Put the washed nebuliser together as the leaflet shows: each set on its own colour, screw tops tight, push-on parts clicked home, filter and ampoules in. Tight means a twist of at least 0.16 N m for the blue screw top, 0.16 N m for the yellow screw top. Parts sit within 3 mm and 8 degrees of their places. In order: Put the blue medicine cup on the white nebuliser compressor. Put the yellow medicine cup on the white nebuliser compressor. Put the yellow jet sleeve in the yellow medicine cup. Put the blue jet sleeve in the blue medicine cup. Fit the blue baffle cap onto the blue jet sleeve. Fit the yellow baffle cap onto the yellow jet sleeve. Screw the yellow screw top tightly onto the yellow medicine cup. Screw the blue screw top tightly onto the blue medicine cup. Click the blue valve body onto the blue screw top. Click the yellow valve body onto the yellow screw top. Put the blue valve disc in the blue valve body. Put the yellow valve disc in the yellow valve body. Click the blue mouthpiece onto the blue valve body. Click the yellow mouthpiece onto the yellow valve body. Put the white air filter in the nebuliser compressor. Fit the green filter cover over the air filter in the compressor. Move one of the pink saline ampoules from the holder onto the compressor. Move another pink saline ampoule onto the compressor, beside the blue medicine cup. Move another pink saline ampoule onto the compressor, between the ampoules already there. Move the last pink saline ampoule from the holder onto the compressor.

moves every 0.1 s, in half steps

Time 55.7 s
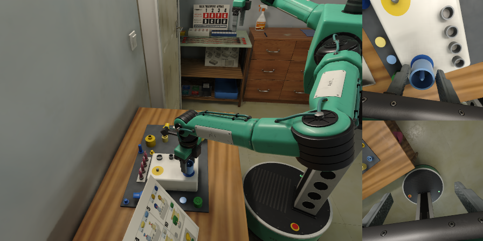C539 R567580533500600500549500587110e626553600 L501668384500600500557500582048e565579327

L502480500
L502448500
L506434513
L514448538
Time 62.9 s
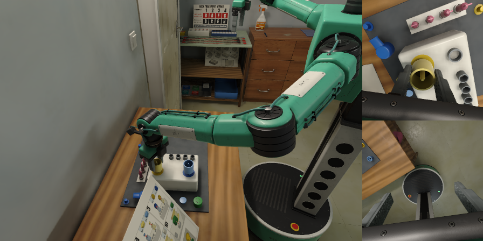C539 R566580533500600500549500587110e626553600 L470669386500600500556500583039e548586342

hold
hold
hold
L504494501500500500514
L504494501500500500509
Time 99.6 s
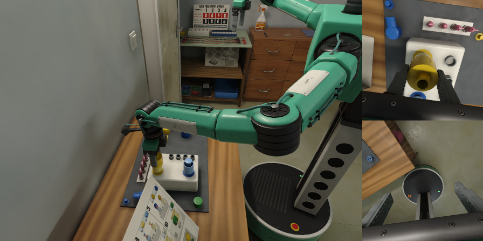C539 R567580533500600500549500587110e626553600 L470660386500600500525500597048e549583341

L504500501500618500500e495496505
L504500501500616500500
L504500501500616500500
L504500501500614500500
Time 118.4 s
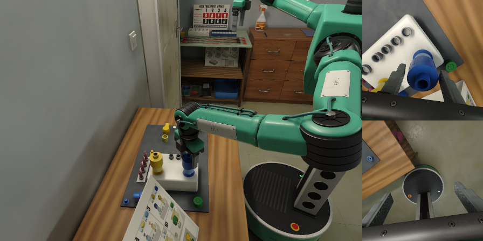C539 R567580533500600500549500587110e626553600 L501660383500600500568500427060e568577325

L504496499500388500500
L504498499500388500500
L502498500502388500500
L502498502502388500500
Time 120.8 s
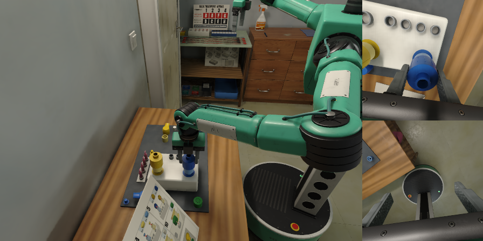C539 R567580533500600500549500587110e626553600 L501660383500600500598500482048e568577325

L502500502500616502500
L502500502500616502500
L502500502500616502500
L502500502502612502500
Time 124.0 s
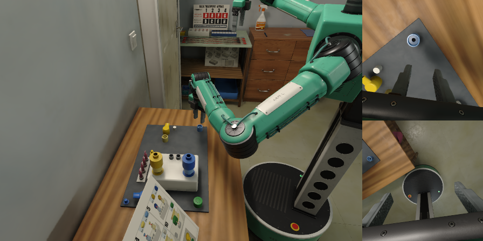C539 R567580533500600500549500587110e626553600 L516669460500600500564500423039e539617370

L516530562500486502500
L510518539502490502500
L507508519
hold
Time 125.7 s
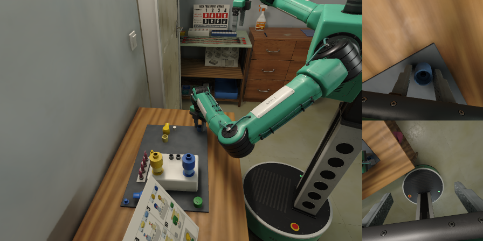C539 R567580533500600500549500587110e626553600 L518692469500600500570500429029e541628380

L502498500
hold
hold
L502486500
L501468496
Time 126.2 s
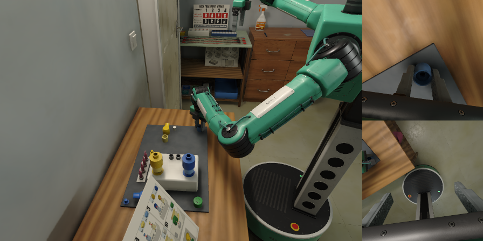C539 R567580533500600500549500587110e626553600 L518692469500600500570500429030e541628379

L497434482
L494404462
L488398437
L485408417
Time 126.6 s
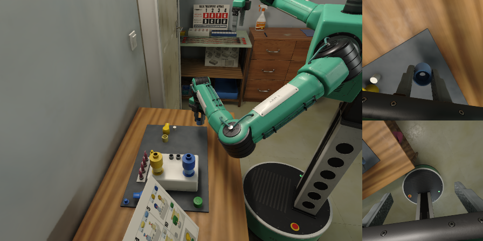C539 R567580534500600500549500587110e626553600 L516674461499600501570501429030e540620371

L483422403
L480432396
L479442392
L479446388
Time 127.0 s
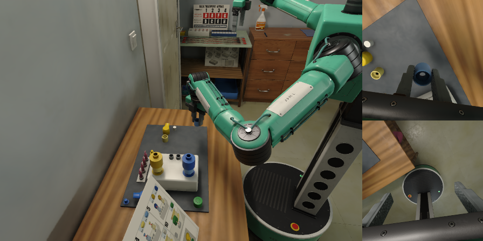C539 R567580533500600500549500587110e626553600 L512660440500600500570500429030e545607353

L478450386
L480456384
L480462384498498500500
L478464382
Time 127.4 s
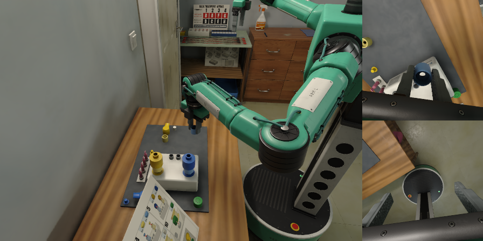C539 R567580533500600500549500587110e626553600 L507650415500600500571500429030e556592336

L478468382
L478472384
L482482400
L487490419
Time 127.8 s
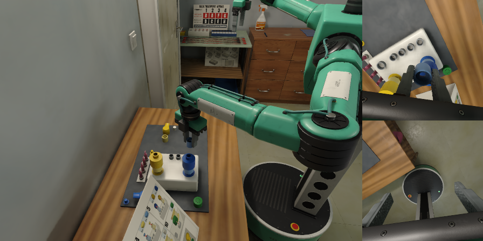C539 R567580533500600500549500587110e626553600 L502645391500600500571500429030e567577325

L492498449
L496504474
hold
L502500500
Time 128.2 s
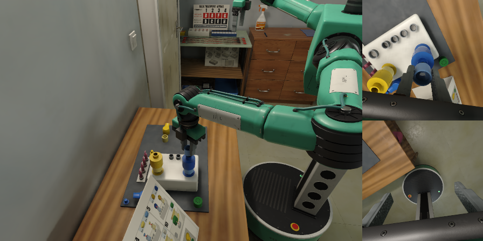C539 R567580533500600500549500587110e626553600 L501646383500600500571500429030e570574324

hold
hold
hold
L505506503
L507516505
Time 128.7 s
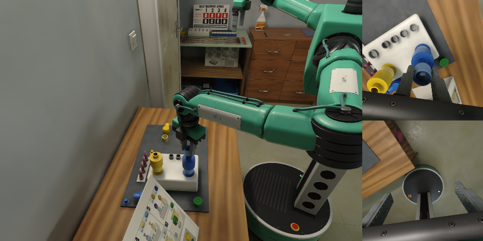C539 R567580533500600500549500587110e626553600 L501646383500600500571500429030e570574324

L505520503
L504518501
L504520499
L504522499
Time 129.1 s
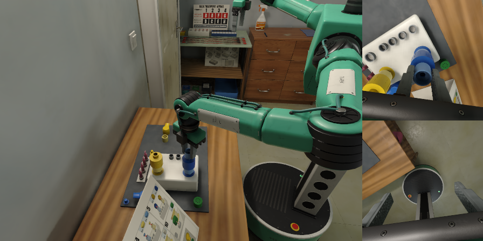C539 R567580533500600500549500587110e626553600 L501651384500600500571500429030e569575324

L502520502
L502514502
L504512501
L504510501502500500500
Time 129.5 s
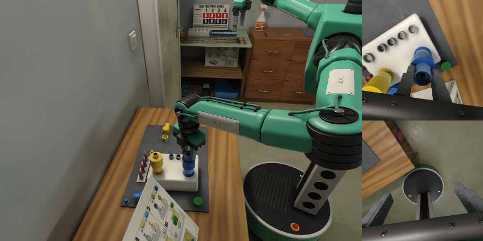C539 R567580533499600500549500587110e626553600 L501653384499600500571500429030e569575324

L504504501
L504496501
L504494501
hold
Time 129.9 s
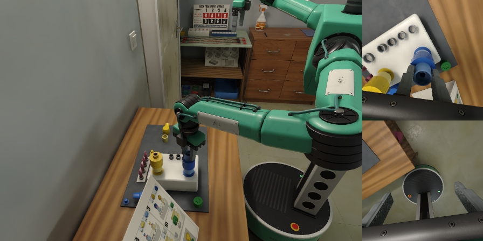C539 R566580533500600500549500587110e626553600 L501653384500600500571500429030e569575324

hold
L504494501500500500514
L504494501500500500509
hold
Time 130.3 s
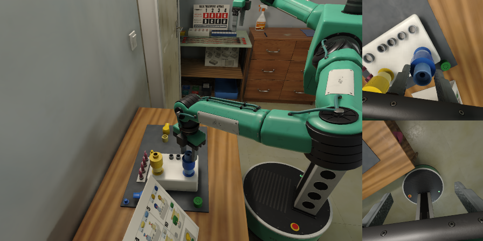C539 R567580533500600500549500587110e626553600 L501652384500600500571500429040e569575324

hold
L500482502
L500454502
L499440508
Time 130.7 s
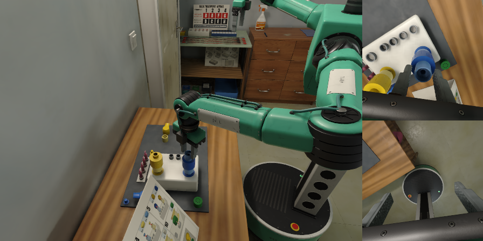C539 R566580533500600500549500587110e626553600 L501648384500600500571500429039e570574324

L494448525
L482474553
L466504582e434570547
L458528598e423582565
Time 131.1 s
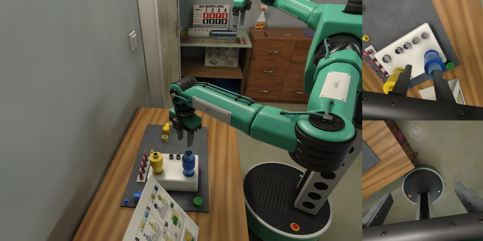C539 R567580533499600500549500587110e626553600 L497643394500600500571500430039e562582329

L457538602
L463546599
L462548597
L462552595
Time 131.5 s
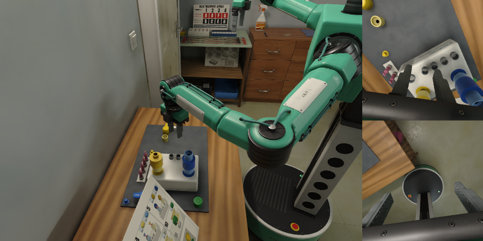C539 R567580533500600500549500587110e626553600 L487652415500600500571500430039e548598345

L464554593
L464556593
L462558593
L465554586
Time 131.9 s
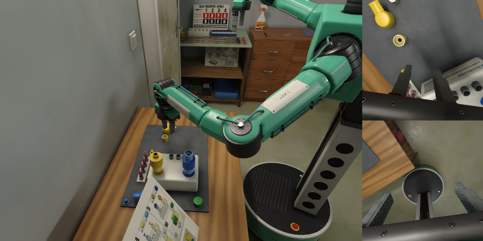C539 R567580533500600500549500587110e626553600 L478665435501600500571500430039e538609364

L470550578
L477538560
L486526541
L493514519
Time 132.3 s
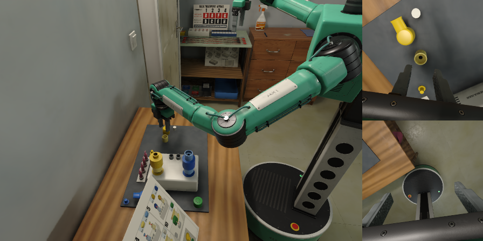C539 R566580534500600500549500587110e626553600 L473673448500600500571500430039e534615379

L499504506
hold
hold
hold
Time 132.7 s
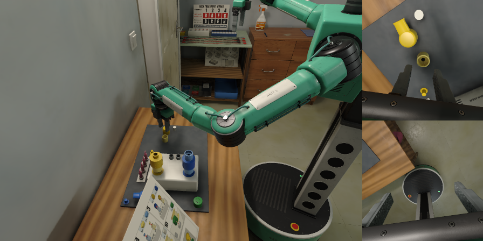C539 R567580533500600500549500587110e626553600 L472674450500600500571500430039e534615380

L502528500500502500500
L502558500
L504566499
L502554500
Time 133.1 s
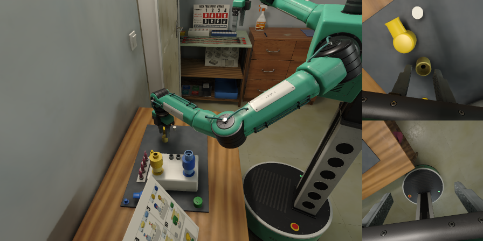C539 R567580533500600500549500587110e626553600 L472686449500600500570500429039e535619382

L504544499
L502530500
L502516500
L502508500500500502484
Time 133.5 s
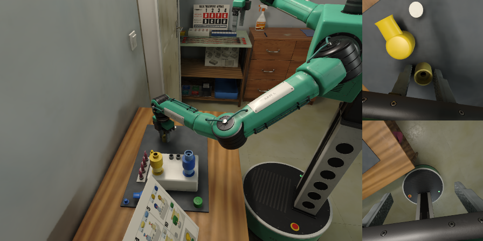C539 R567580533500600500549500587110e626553600 L472692449500600500570500429039e536622383

hold
hold
hold
hold
L502486500500500500492
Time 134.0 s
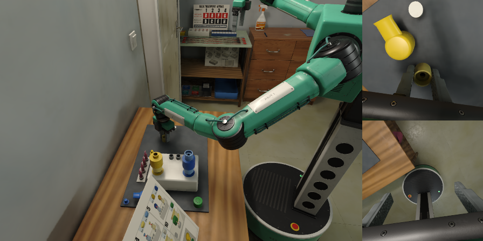C539 R567580533500600500549500587110e626553600 L472692449499600500570501429030e536622383

L504468499e492484499
L503432491
L501402482
L500392464
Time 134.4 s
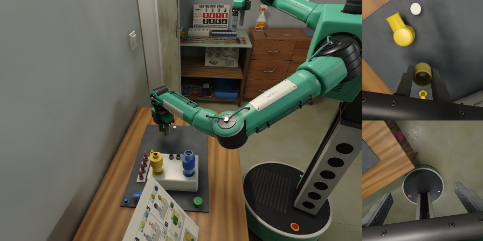C539 R567580533500600500549500587110e626553600 L472677447499600501570501429030e535616378

L500398447
L499408429
L499420417
L498430407
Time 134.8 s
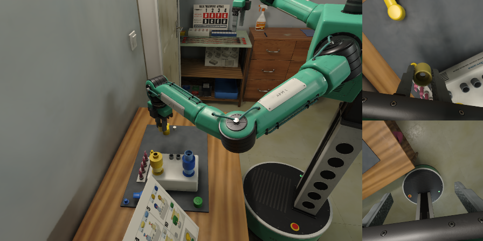C539 R567580533500600500549500587110e626553600 L471658431499600500570501429029e537608366

L497438399
L498450395
L498458393
L497466391
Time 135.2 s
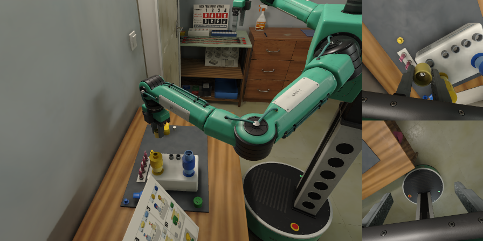C539 R567580533500600500549500587110e626553600 L470648408499600501570501429029e543600352

L498472393498498500500
L499480403
L500486421
L502494445
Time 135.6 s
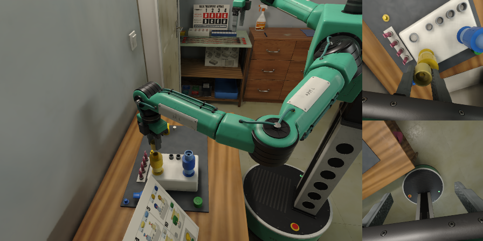C539 R567580533500600500549500587110e626553600 L470645389500600500571500429029e550594342

L501500469
L502502488
hold
hold
hold
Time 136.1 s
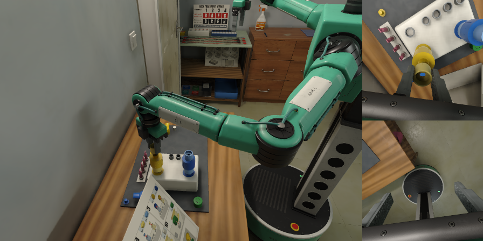C539 R567580533500600500549500587110e626553600 L470646386500600500571500429029e551593340

L504506499e496498503
L506516499
L504518499
L504518501
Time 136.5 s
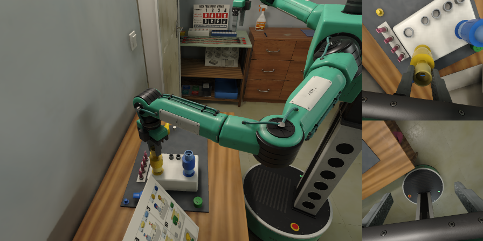C539 R567580533500600500549500587110e626553600 L470648386500600500571500429029e551592340

L504520501
L504522501
L502520500
L502514500
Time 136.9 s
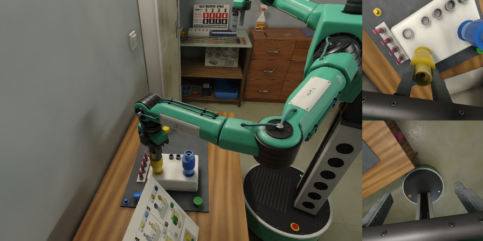C539 R567580533500600500549500587110e626553600 L470653386500600500571500429030e551594340

L504510499
hold
L502502500500500498500
L502496500
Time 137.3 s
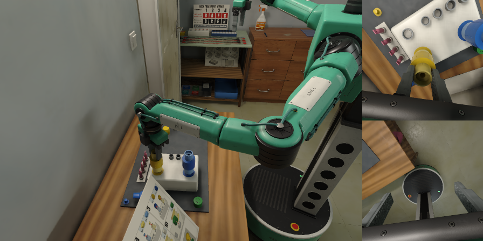C539 R567580533500600500549500587110e626553600 L470653386500600500571500429029e551594340

L504494499
hold
hold
L504494499500500500514
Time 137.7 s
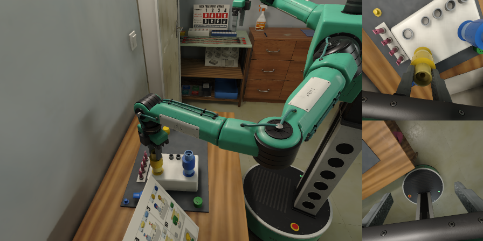C539 R566580533500600500549500587110e626553600 L470653386500600500571500429029e551594340

L504494499500500500509
hold
L502496502
hold
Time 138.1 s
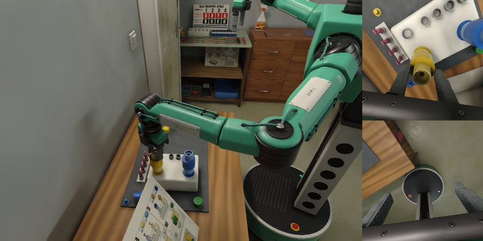C539 R567580533500600500549500587110e626553600 L470653386500600500571500429043e551593340

hold
L502498500500500500505
hold
L504494501
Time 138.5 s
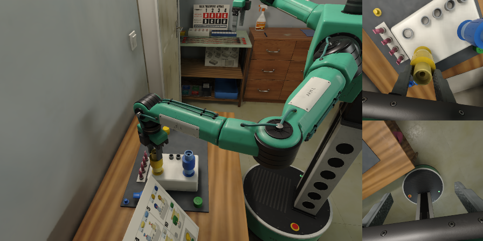C539 R567580533500600500549500587110e626553600 L470653386500600500571500429038e551594340

L504478501
L502460500
L502458500
L498468498
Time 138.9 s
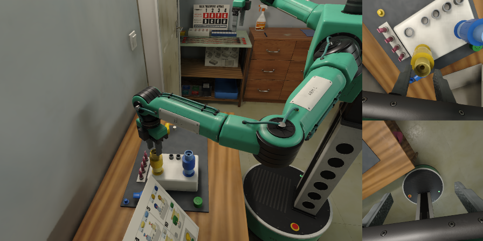C539 R567580533500600500549500587110e626553600 L470646385500600500571500429038e551592340

L475476480496504503500
L447486458493510507487
L422506441491514509500
L411532433490516512488
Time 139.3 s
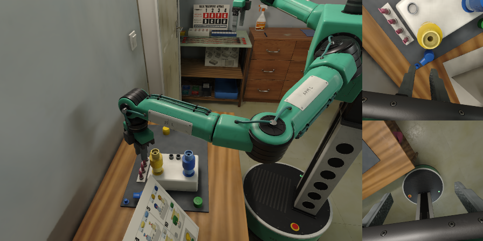C539 R567580533500600500549500587110e626553600 L457645376495600496565500424020e548593344

L413556435490514512500
L422574439490514512500
L442588454494510511500
L463592469495508509500
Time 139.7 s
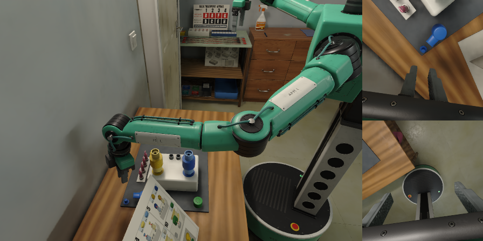C539 R566580533500600500549500587110e626553600 L441663364488599492558500419020e541599355

L481578483
L493556491497502505500
L500530498
L502512500
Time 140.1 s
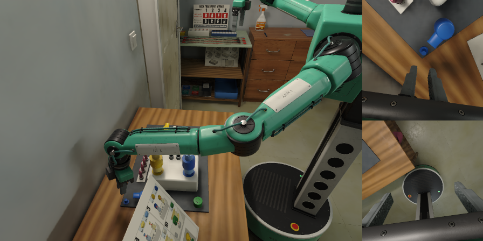C539 R567580533500600500549500587110e626553600 L439673362486599491557500418020e539604360

L502502500
L504502501
L504502501
hold
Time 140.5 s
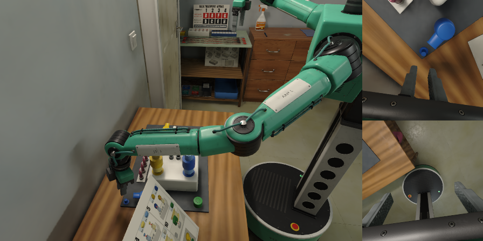C539 R567580533500600500549500587110e626553600 L439674362486599490557500418020e539605360

L502498502
hold
hold
hold
L505526503
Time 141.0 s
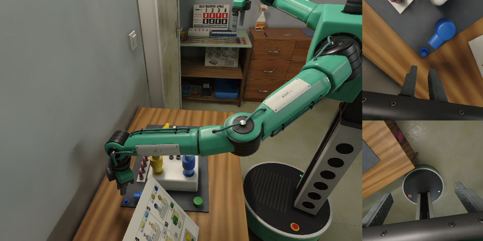C539 R567580533500600500549500587110e626553600 L439674362486599490557500418020e539605361

L507554503e490518528
L507562503
L504550501
L505538503
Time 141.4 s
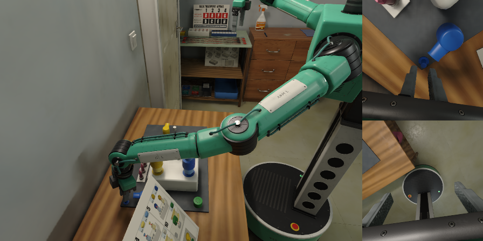C539 R566580533500600500549500587110e626553600 L439685363486599491557500418020e538609365

L504524499
L504514501
L504506499498500500488
hold
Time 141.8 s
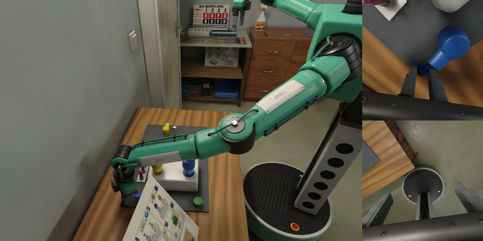C539 R567580533500600500549500587110e626553600 L439691363486599490557500418020e537611368

hold
L504496501
hold
hold
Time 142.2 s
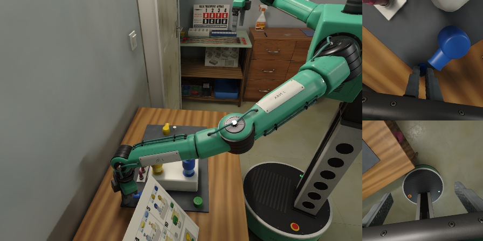C539 R567580533500600500549500587110e626553600 L439691363486598490557500418011e537611368

L504496501
L504486501
L506468501500498500500
L522430499502488500500
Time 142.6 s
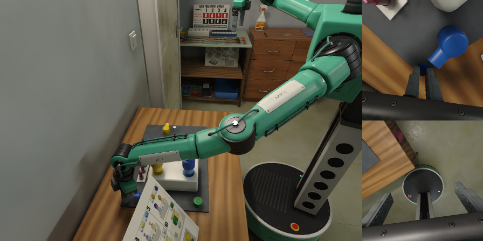C539 R566580533500600500549500587110e626553600 L439689363486598490557499418011e538610366

L544400495502476500500
L568392494500462500500
L585400499500452500500
L596408505500444500500e549442422
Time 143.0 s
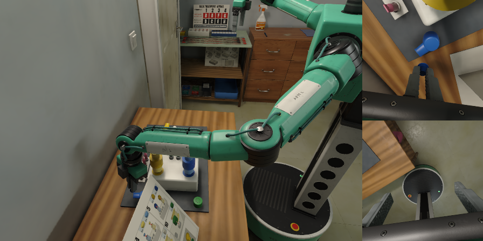C539 R567580533500600500549500587110e626553600 L452668362488598486576500435011e548600346

L603414512502438498500
L606422520502434498500
L608426528502432498500
L609432538502430498500
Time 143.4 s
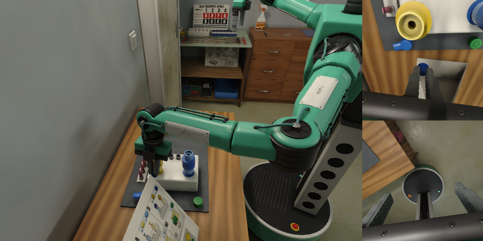C539 R567580533500600500549500587110e626553600 L473652366495598483597501477011e558588333

L607436548502430498500
L602446557500432498500
L592458559500436498500
L573476553502446498500
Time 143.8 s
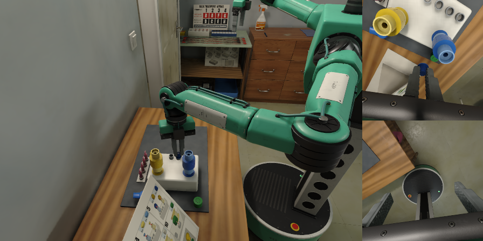C539 R567580533500600500549500587110e626553600 L494640377503598483597501525011e564581328

L553492540502462498500
L530502524502480498500
L512504510502492498500
L505502503
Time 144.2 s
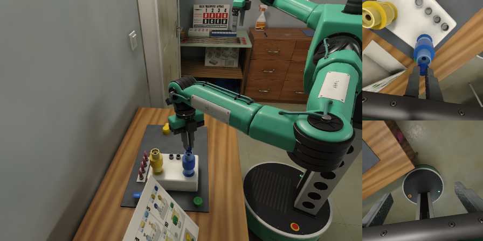C539 R567580533500600500549500587110e626553600 L501640383507599484590500543011e564580327

L504500501
hold
hold
hold
L502508502
